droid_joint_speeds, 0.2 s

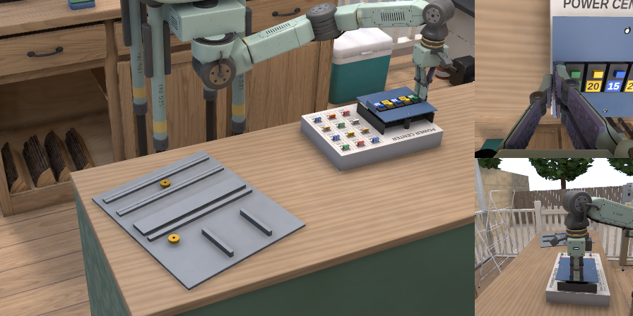R joints -87 106 79 58 80 109 26, 565 520 985, 0 -3 -100, 1 -100 3, 2. Torso joints 587. Base. Camera 2031 -745 2005, -75 34 -56, 41 91 2

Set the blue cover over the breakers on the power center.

[-0.03, -0.04, 0.01, 0.06, 0.01, -0.04, -0.03, 1.00, 0.000, 0.000, 0.000, 0.00]
